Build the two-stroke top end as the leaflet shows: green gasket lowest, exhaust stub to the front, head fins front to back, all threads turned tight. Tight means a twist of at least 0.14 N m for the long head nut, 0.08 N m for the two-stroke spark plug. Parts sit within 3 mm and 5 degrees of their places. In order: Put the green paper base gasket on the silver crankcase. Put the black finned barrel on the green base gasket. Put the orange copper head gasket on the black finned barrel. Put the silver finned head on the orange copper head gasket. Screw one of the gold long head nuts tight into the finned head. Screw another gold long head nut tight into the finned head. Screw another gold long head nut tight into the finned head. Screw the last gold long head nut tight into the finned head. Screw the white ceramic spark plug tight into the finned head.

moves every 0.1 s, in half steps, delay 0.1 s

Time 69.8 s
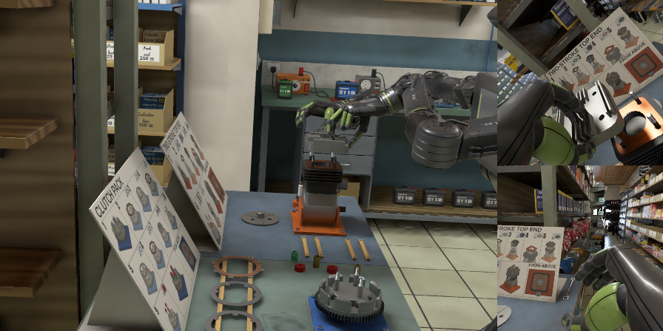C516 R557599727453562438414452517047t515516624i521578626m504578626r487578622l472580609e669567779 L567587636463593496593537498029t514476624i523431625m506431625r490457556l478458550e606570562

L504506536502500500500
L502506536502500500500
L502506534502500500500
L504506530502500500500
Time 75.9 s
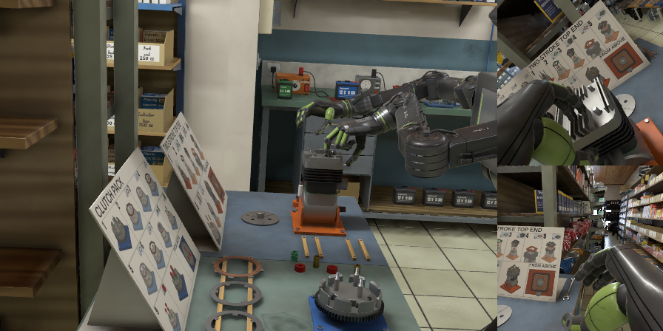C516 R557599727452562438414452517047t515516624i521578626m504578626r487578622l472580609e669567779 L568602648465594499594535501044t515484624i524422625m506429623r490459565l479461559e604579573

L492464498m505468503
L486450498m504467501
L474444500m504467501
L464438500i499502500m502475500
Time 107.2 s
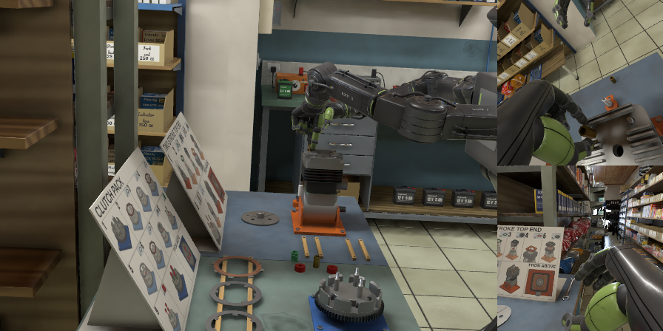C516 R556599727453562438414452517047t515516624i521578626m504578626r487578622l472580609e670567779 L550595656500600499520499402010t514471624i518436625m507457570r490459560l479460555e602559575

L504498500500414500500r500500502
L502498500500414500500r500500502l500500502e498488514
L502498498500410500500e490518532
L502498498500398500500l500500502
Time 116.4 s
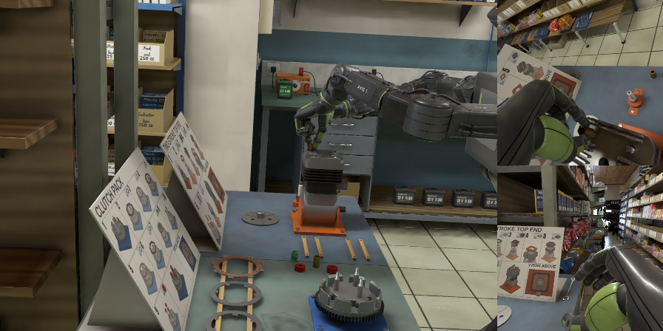C516 R557599727453562438414452517047t515516624i521578626m504578626r487578622l472580609e669567779 L550596656500600498566499425000t512464624i519443626m506457568r490460560l479460554e602559572

L502496496502592500500m500500497r500499498l500499498e490514548
L502496498502594500500t504481493i503519492
L504496498502568500500t500492497i501508497m500500499l501500500
L504496498502534500500t497501500i501500500m500500502r500501501l500501501
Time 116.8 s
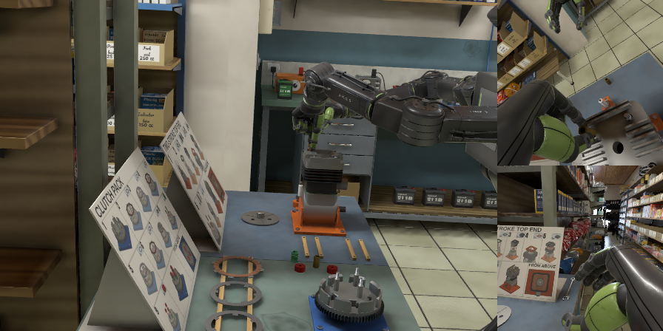C516 R556599727453562438414452517047t515516624i521578626m504578626r487578622l472580609e669567779 L550595656500600499512499401000t517464624i516442626m506456565r491459558l479460552e601562581

L504496498500514500500t497503500i500497500
L504496498500508502500t498504500i500496500
L502498498500474502500t499506500i499493500m500500502r500500502l500500502e504488474
L502500496498432500500t500504500i499495500m500502504r500501503l500500503
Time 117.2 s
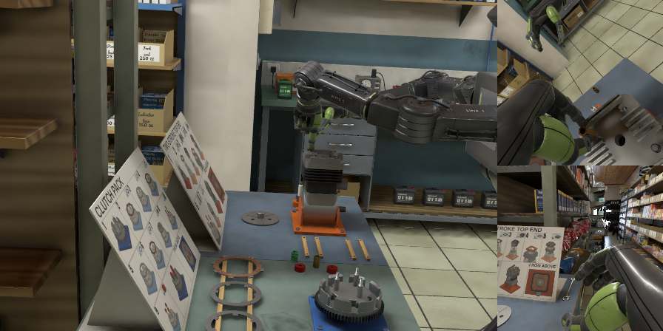C516 R557599727453562438414452517047t515516624i521578626m504578626r487578622l472580609e669567779 L550595656500600500487500401005t515468624i516440626m506456566r491460558l478460553e600562586

L502498494500410500500t500501500m500502504r499499504l501501503
L504496496500410500500m500501503r499499503l501501503e512468450
L504498498500412500500m500500502r500499503
L504498500500412500500m500499502r500500502l500500502
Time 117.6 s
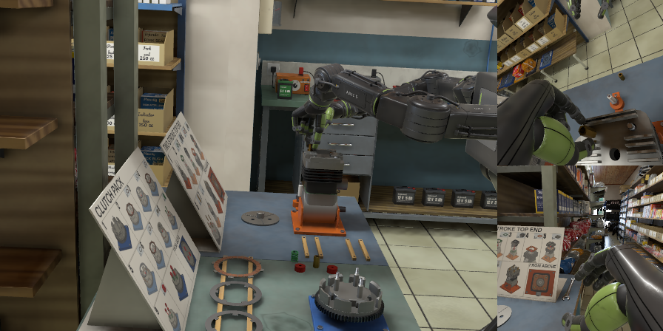C516 R557599726453562438414452517047t515516624i521578626m504578626r487578622l472580609e669567779 L550595655500600499542499409010t515472624i515435626m507458571r490460563l479461556e602557573

L502498500502412500500r500500502e498490510
L502498500500406500500m500499502r500500502l500500502e490518532
L502500498500396500500
L500498498500390500500t500495500i500506500
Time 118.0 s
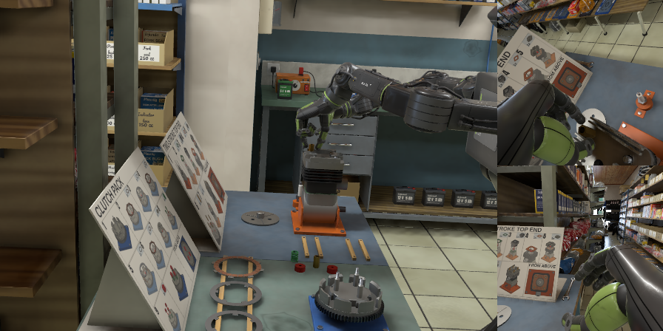C516 R557599727453562438414452517047t515516624i521578626m504578626r487578622l472580609e669567779 L550595656501600499584499446010t515471624i515435626m507457572r490460565l479461558e602554574

L502498498498388500500
L504498498498406500500t500495500i501507500
L504498498498444500500t501500500i501507500
L504498496500476498500t500497499i501506498
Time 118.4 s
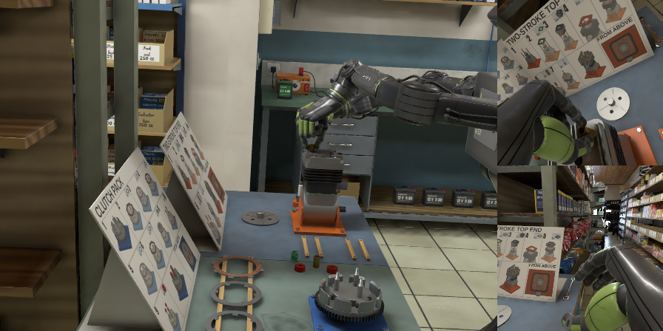C516 R557599727453562438414452517047t515516624i521578626m504578626r487578622l472580609e669567779 L550595656500600500596500529004t515467625i515440626m507457574r490460566l479461560e601553590

L504498496500488498500t501488496i502513494m500499498r500500498l500499498
L504500496500512500500t502480493i504520491m500500497r500500497l501500497
L504498498500556500500t502478492i504522491m500500497r500500497l501500497
L504496498500590500500i503521491m500500497r500500497l501499497e504506426
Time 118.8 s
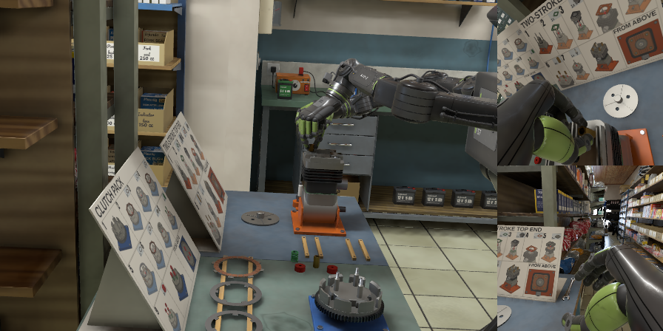C516 R556599727453562438414452517047t515516624i521578626m504578626r487578622l472580609e669567779 L550595656501600500592499539001t515466624i516442625m507456573r490460565l479461558e601553592

L504498498500600500500t504479492m500500497r500500497l501500497
L504498496502602500500m500500497r500500497l500500498
L504496496502600500500m500500497r500500497l500500498
L504496496502598500500
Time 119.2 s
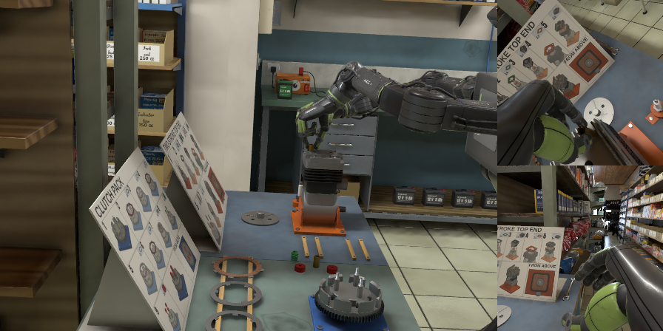C516 R557599727453562438414452517047t515516624i521578626m504578626r487578622l472580609e669567779 L550596656501600499595499468000t515465624i516443625m507456568r490460560l479461554e602556577

L502496496502596500500m500500497r500499497l500499498e502524488
L502496496502594500500
L502496496502594500500
L502496496502590500500t502483494i503517493m500499499r499499499l500499499
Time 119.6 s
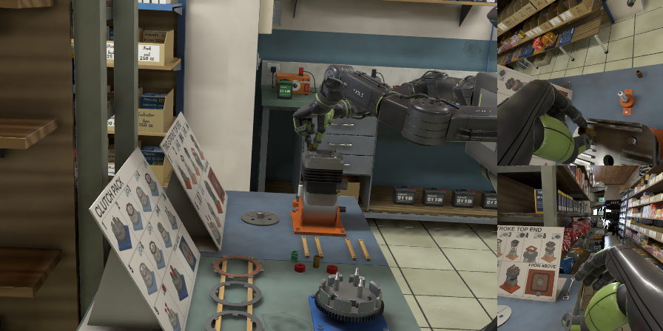C516 R557599727453562438414452517047t515516624i521578626m504578626r487578622l472580609e670567779 L550596656500600498558499419000t515465624i516443625m507456565r490459558l479460552e602561573

L502496498504562500500t501494498i501507498m500499500r499500500l500499500
L502496498502530500500t500501500i500499500m500500501r500500501l500500501
L502496498500514500500t499503500i499497500l500501501
Lt499504500i499495500
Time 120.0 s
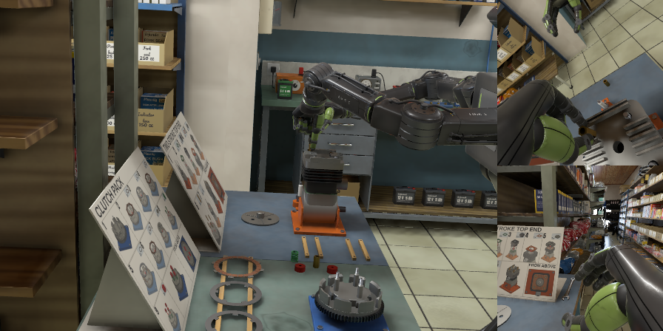C516 R557599727453562438414452517047t515516624i521578626m504578626r487578622l472580609e669567779 L550596656499600499507500400003t516466624i516442626m507456565r490459557l478459552e601564580

L502498498500470498500t499505500i499494500m500501503r500501502l501501502
L504500498500430500500t500503500i500496500m500502504r500501504l501501504e508488452
L504498496500412500500t500501500m500502504l500501503
L504496496500410500500m500501503
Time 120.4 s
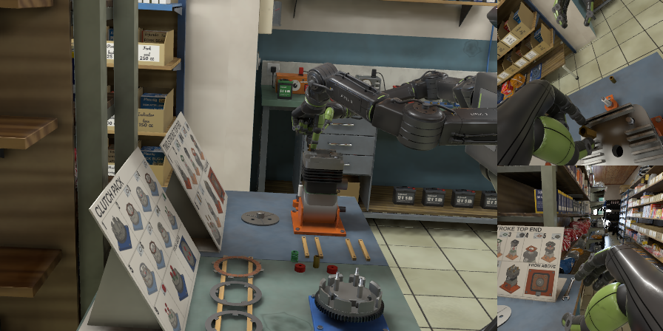C516 R556599727453562438414452517047t515516624i521578626m504578626r487578622l472580609e669567779 L550596656500600499520499402009t515471624i515436626m507457567r490460559l479460553e602563576

L502498498500420500500r500500502l500500502e500494494
L502496500502452500500m499500502
Lm499500502r500500502
Lr500500502l500500502
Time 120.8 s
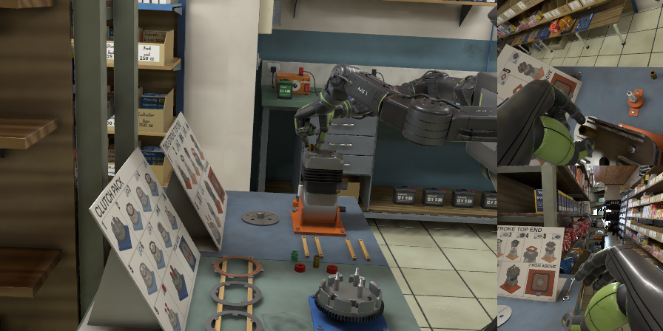C516 R557599727453562438414452517047t515516624i521578626m504578626r487578622l472580609e669567779 L550595656500600500573500432009t515471624i515435626m507458571r490460563l478461557e602561572

Lm500499501r500500502
Lm500499501r500500502
Lm500499501l501500501
Lm500499501
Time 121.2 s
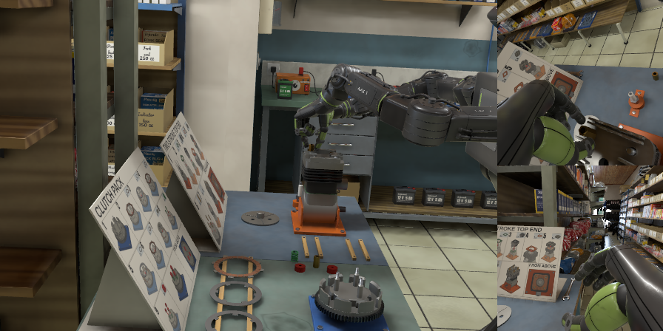C516 R557599727453562438414452517047t515516624i521578626m504578626r487578622l472580609e669567779 L550595656500600500574500433010t515471624i516435626m506458573r490460566l478461559e602561572

Lm500499501
Lm500499501
L502498496
hold
Lt500502500i500499500
L504498498496504506500
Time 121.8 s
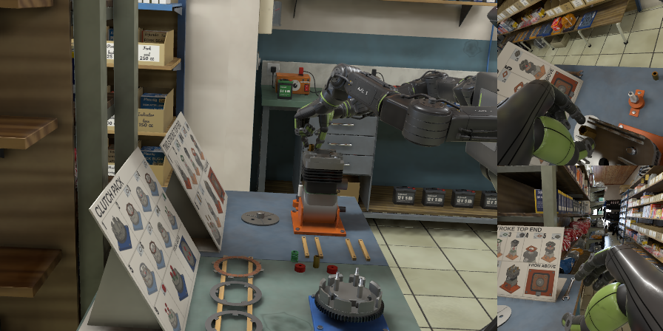C516 R557599727453562438414452517047t515516624i521578626m504578626r487578622l472580609e669567779 L550595655500600500574499432010t515471624i516435626m506457574r490460566l479461560e602561572

L506498500494510512500
L506498500490516516500
L506498500488520522500
L508498500488520524500
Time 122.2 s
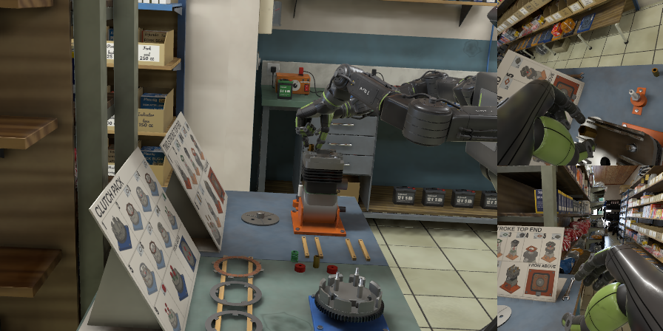C516 R557599727453562438414452517047t515516624i521578626m504578626r487578622l472580609e669567779 L550595656493600495569501428013t515473624i516434626m506456574r490460566l479461560e603560572

L508498500486520524500
L508500498486522524500
L508500498486522524500
L506500498486522524500
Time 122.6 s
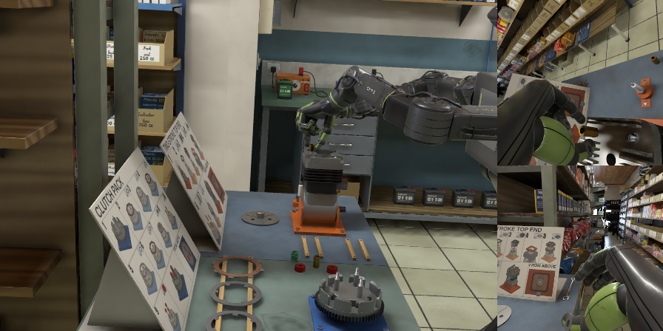C516 R557599727453562438414452517047t515516624i521578626m504578626r487578622l472580609e669567779 L550595656474596488556505417013t515473624i516434626m506456574r490460566l479461560e603559570

L506498500488522524500
L508500498488522524500
L508500498486522524500
L506500498486522524500
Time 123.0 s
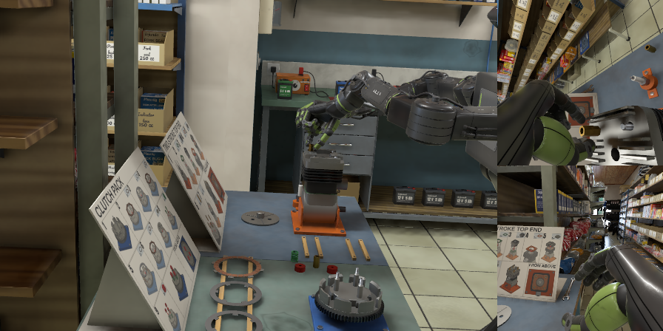C516 R557599727453562438414452517047t515516624i521578626m504578626r487578622l472580609e669567779 L551595656455588485541505409013t515473624i516434626m506456574r490460566l479461560e604559568

L506500498488522524500
L506500498488518520500
L506500498490514516500
L504498498496508510500
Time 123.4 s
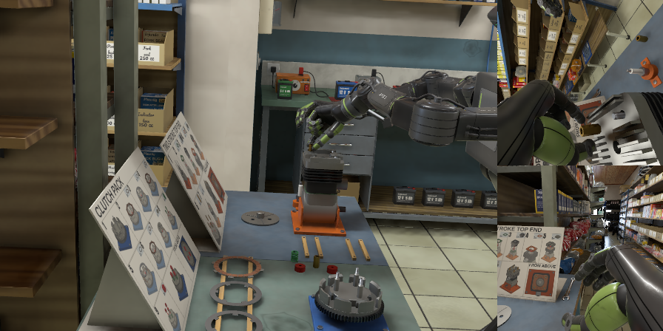C516 R557599727453562438414452517047t515516624i521578626m504578626r487578622l472580609e669567779 L551596656439577485525501403013t515473624i516434626m506456574r490460566l479461560e604559566

L504500496498504504500
hold
L502498498t500498500i500503500
Lt500495500i500505500
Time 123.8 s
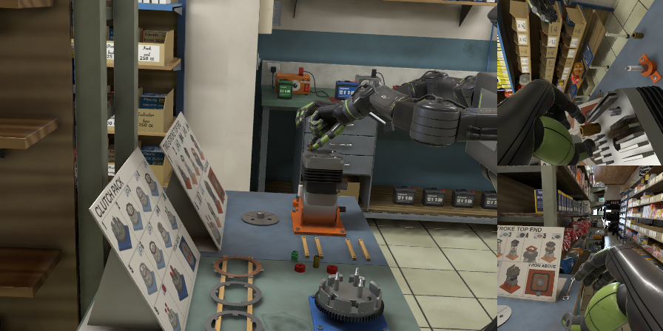C516 R557599727453562438414452517047t515516624i521578626m504578626r487578622l472580609e669567779 L551596656434574485521499402013t515473624i516434626m506456574r490460566l479461560e604559565

Li500506500
Lt500496500i500506500
Lt500496500i500506500
Lt500496500i500501499
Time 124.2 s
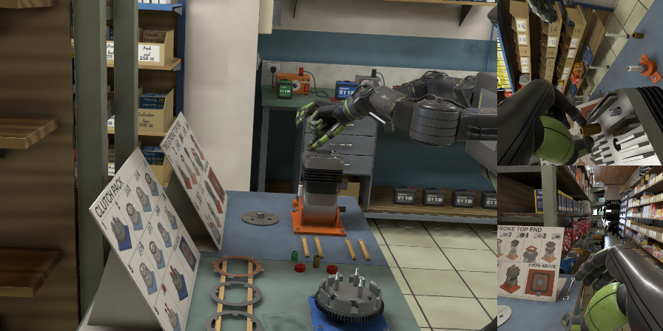C516 R557599727453562438414452517047t515516624i521578626m504578626r487578622l472580609e669567779 L551596656434574485521499402005t515468624i516440626m506456574r490460566l479461560e604559565

Lt500496500
Lt501490497i502514496r500500499l500500499
Lt503475489i506530487m500500497r500500497l500500498
Lt505463479i509542475l500500497
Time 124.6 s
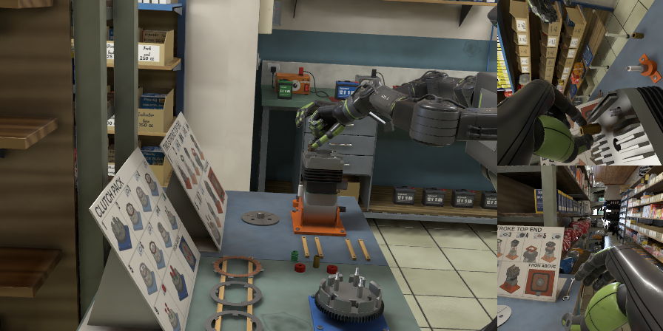C516 R557599727453562438414452517047t515516624i521578626m504578626r487578622l472580609e669567779 L551596656434574485521499402001t515465624i516441626m506456574r490460566l479461559e604559565

Lt505461477i509542472m500500497r500500497
L504498496500510500500m500500497r500500497l501499497
L504498494500522500500i509542473m500500497r500500497
L504498494500530500500t505462478m500500497r500500497l501499498e510492476
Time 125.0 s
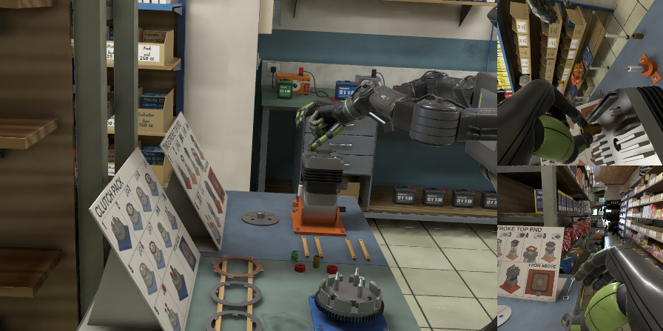C516 R557599727453562438414452517047t515516624i521578626m504578626r487578622l472580609e669567779 L551596656434574487519500402000t516464623i516443626m506456570r490460562l479461556e605559565

L504498494500534500500i510543472m500500497r500500497l500500498
L504498494500534500500
L504498494500534500500i510543472m500500497r499499498l500500498
L504498494500534500500
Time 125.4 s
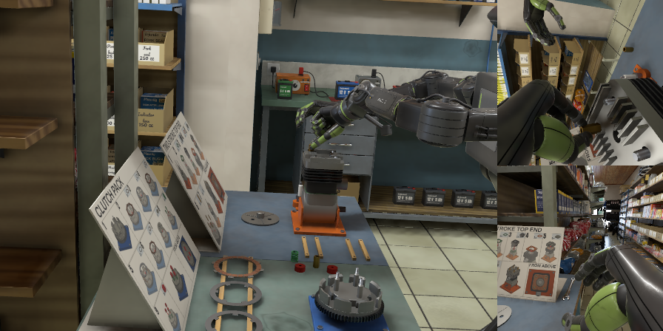C516 R557599727453562438414452517047t515516624i521578626m504578626r487578622l472580609e669567779 L551596655433574503495500400000t516463623i516442626m506456567r491460558l479460553e607558559

L502498494500534500500m500500497l500499499
L502498494500534500500m500499498r500499499l500499499
L502498494500534500500
L502498494500534500500
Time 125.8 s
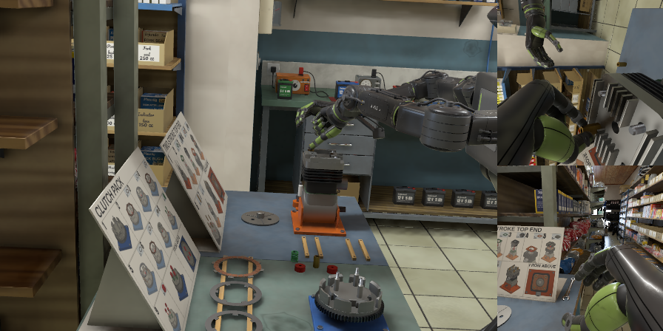C516 R557599727453562438414452517047t515516624i521578626m504578626r487578622l472580609e669567779 L551596655436574519471500404000t516463623i516442626m506455563r490459557l478459552e608561557

L502498494500534500500t504463479r500498499l500499499e496522510
L502498494500534500500
L502498496500534500500
L502498494500534500500
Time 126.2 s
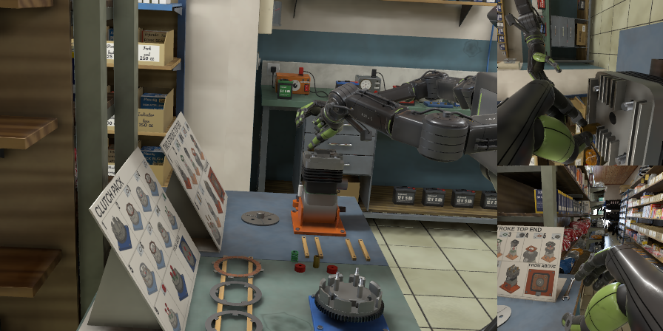C516 R557599727453562438414452517047t515516624i521578626m504578626r487578622l472580609e670567779 L551596655443574535448500415000t516463623i516442626m506455563r490457556l478458551e607566558

L502498494500534500500
L502496496500524500500
hold
hold
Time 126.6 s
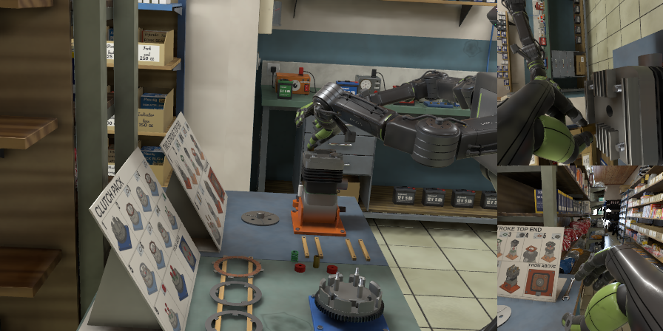C516 R556599727453562438414452517047t515516624i521578626m504578626r487578622l472580609e670567779 L551596655452574547430500428000t517463623i516442626m506455563r490457556l478458550e606569563

Lt503466483i509540476
Lt501484494i504520492
Lt500501500i500499500
Lt500502500i499497500
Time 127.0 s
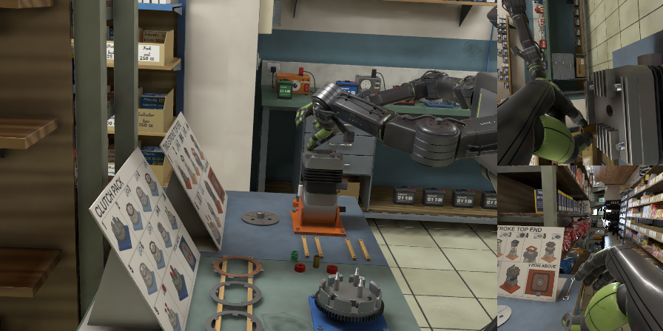C516 R557599727453562438414452517047t515516624i521578626m504578626r487578622l472580609e670567779 L551596655452574547430500429000t517464624i517442626m506455563r490457556l478458550e605569564

Lt500503499i497495499
Lt500507499i498491499m500500502r500501502l500501501
Lt499507500i499493500m500501506r500502506l501502505
L502498498t499504501i499497500m500501504r500501504l500502504
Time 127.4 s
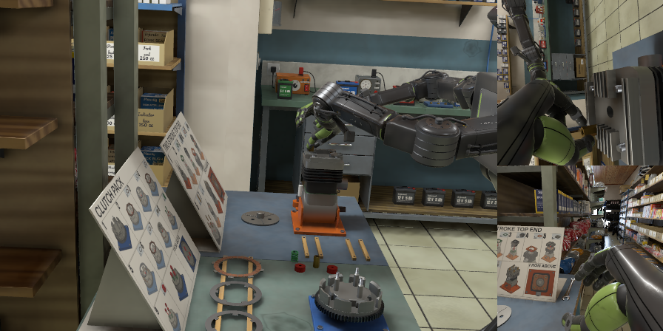C516 R557599727453562438414452517047t515516624i521578626m504578626r487578622l472580609e670567779 L551596655452574547430500429008t517469623i516437625m506455564r490457556l478458551e605569564

Lt499501501m500501506r500503504l501501505
Lm500500505r500502504l500500503
Lm500500505l500500503
hold
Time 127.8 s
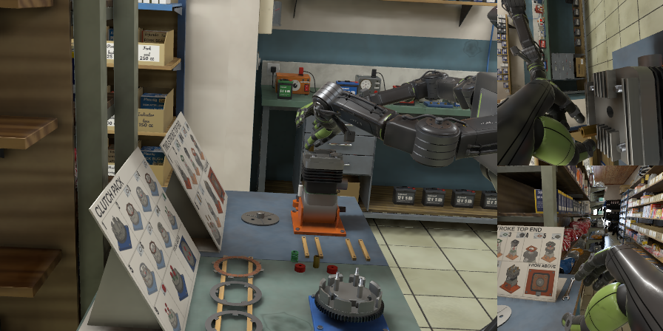C516 R557599727453562438414452517047t515516624i521578626m504578626r487578622l472580609e669567779 L551596655452574547430500429013t516473624i515433625m507456571r490461563l479460557e605569564

Lm500500502r500499502
Ll501500501
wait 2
L504498498500494500500l500501501
L504498500500484500500
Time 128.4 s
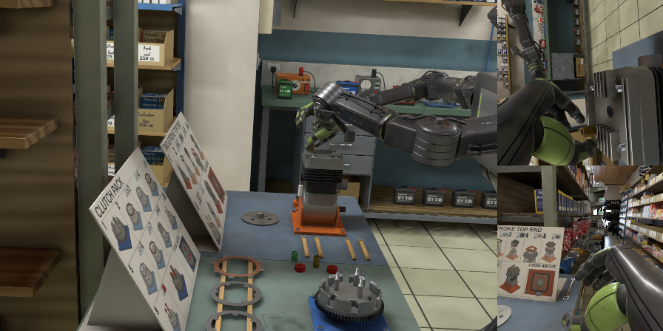C516 R557599727453562438414452517047t515516624i521578626m504578626r487578622l472580609e669567779 L551596655452574547430500429013t516473624i515433625m507456574r490460566l479460559e605569564

L504498500500476502500
L504498500500468502500e508480478
L504498500500464500500
L506496502500464500500
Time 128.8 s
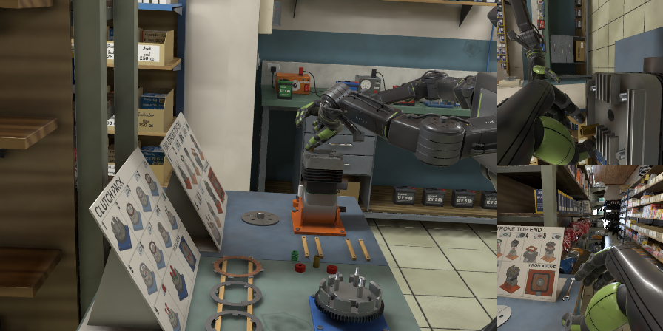C516 R557599727453562438414452517047t515516624i521578626m504578626r487578622l472580609e669567779 L551596655445574538443499418013t516473624i515433625m507456574r490460566l479461560e607567560

L506498502500466500500
L504498504500466500500
L504498502500464500500e500458502
L506498502502464500500
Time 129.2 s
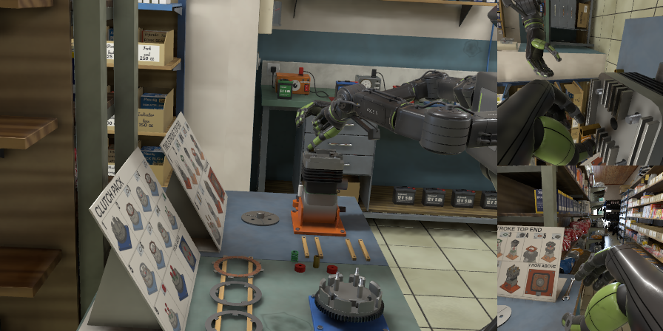C516 R557599727453562438414452517047t515516624i521578626m504578626r487578622l472580609e669567779 L551596655438574524463499407013t516473624i515433625m507456574r490460566l479461560e608561557

L506498502502464500500
L504498504500466500500e494480518
L502496504500464500500
L502498502500464500500
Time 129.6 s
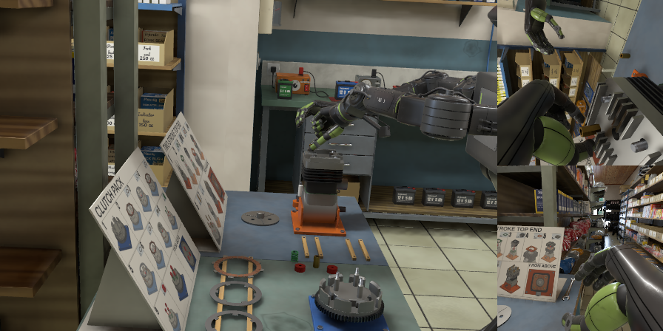C516 R557599727453562438414452517047t515516624i521578626m504578626r487578622l472580609e669567779 L551596655433574505492500400013t516473624i515433625m507456574r490460566l479461560e607554559

L502498502500464500500
L502496502500464500500
L502496502502468500500
L502498500500476500500
